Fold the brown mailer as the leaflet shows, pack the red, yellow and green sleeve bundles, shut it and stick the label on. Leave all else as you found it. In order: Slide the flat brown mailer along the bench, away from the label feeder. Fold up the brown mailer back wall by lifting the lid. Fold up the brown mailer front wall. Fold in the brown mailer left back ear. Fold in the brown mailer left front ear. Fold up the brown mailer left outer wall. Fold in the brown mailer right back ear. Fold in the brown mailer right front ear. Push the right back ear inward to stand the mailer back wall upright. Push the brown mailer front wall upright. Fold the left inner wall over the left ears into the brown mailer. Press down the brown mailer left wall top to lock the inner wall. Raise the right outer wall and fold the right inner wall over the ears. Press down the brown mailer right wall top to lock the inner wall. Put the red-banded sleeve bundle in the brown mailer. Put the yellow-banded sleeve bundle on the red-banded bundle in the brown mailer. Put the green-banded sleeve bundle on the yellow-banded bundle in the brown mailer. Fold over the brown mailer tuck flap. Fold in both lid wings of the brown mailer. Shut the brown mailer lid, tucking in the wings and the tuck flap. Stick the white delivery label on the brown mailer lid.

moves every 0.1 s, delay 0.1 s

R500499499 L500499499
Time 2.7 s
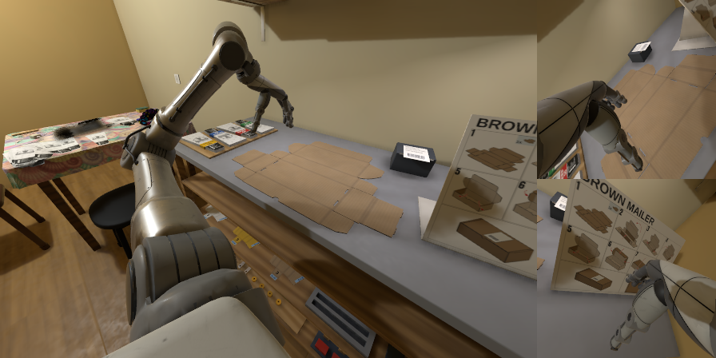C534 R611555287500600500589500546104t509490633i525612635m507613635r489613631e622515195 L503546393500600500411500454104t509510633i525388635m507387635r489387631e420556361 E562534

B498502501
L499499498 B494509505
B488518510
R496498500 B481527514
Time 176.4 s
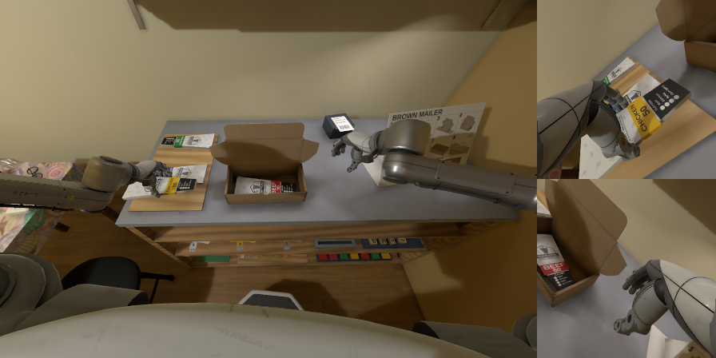C553 R565621362497600508463492593060t512513634i525589635m506589636r488589631e643564276 L400645354500600500494500400072t511494634i525407635m507405635r488404631e352536281 E505553

Lt501477499
L504498500t500477499
L518494501t500477499
L534490503500501500500t500477498e509500520
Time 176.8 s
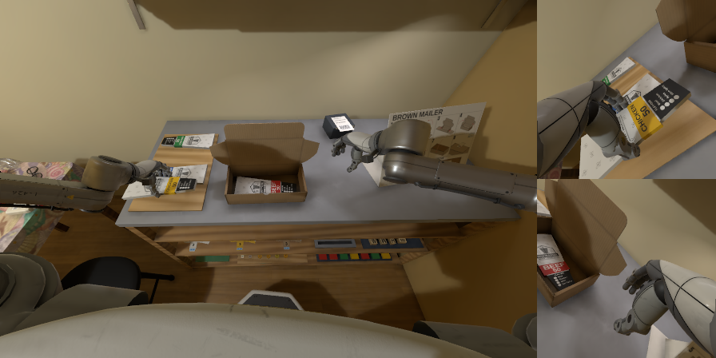C553 R565621362497600508463492593060t512513634i525589635m506589636r488589631e643564276 L401645355500600500494500400072t511494634i525407635m507405635r488404631e353536283 E505553

L546489504500502501500t500477498e513503528
L552490505500502501500t500477498e516506533
L552493504t500478499r501503500e519508536
L551496503500501500500t500478499e522507538
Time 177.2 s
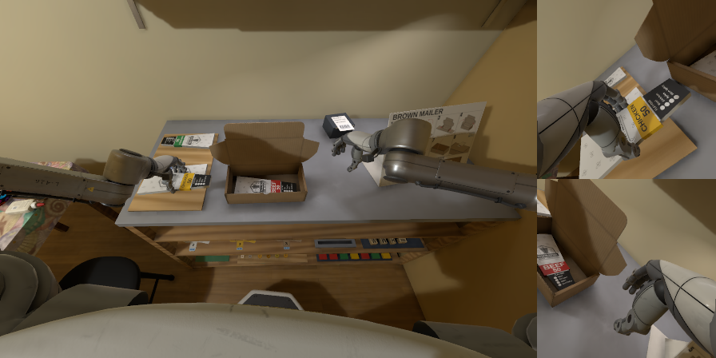C553 R565620362497600508463492593060t512513634i525589635m506589636r488589631e643564276 L418640356500600500492500400072t511494634i525407635m507405635r488404631e357536291 E505553

L552497503t500478499e525510539
L555498503t500477498e530513541
L557499503t500477498r500503500e534513542
L557499503t500477499e539513541
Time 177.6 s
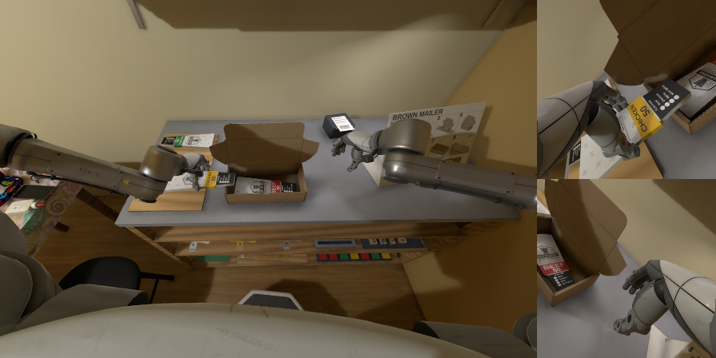C553 R565621362497600508463492593060t512513634i525589635m506589636r488589631e643564276 L440640358500600500491500400072t511494634i525407635m507405635r489404631e368541308 E505553

L557498503t500477499e541512539
L557499503t500477499e546510538
L557499503t500477498e548511534
L557499503t500477498e551510531
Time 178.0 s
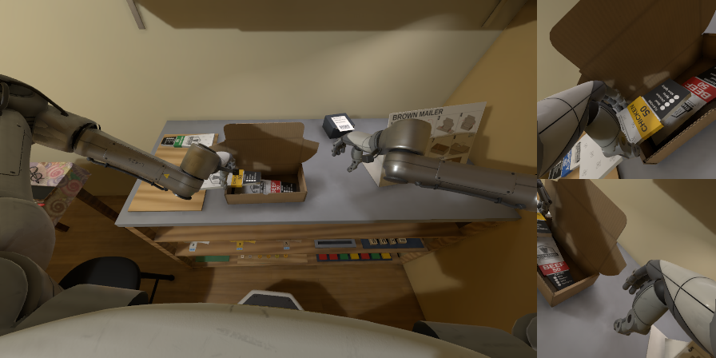C553 R565621361497600508463492593060t512513634i525589635m506589636r488589631e643564275 L465640359500600499491499400072t511494634i525407635m507405635r489404631e385546324 E505553

L556498503t500477498e552509527
L554499503t500477499e550510522
L545505503t500478499e543512516
L533512502t500478499e533516510
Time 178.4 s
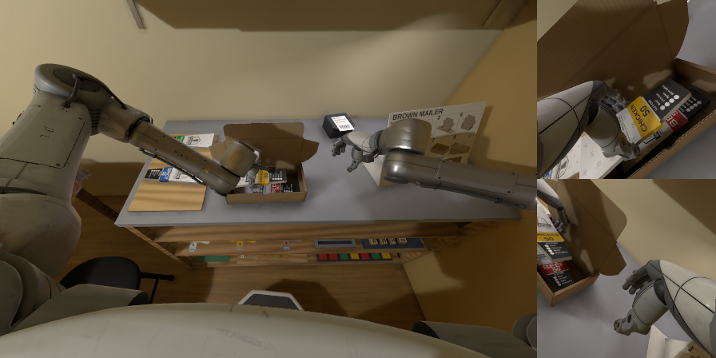C553 R565621361497600508463492593060t512513634i525589635m506589636r488589631e642564275 L492641361500600499491499400072t511494634i525407635m507405635r489404631e411551337 E505553

L516524502t500477498e520522504
L504533502t500477498e510526500
L498531501t500477499e505524498
L497524500t500477499e504518498
